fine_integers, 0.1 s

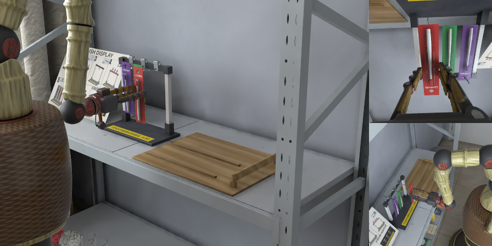R 552 170 190, 98 21 2, -21 98 -1, 49. Base. Camera -355 -1475 707, 53 78 -32, 82 -57 -2
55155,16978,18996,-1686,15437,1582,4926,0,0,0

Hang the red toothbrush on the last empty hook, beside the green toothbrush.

55920,17313,19020,-1594,14966,1648,4651,8,2,1
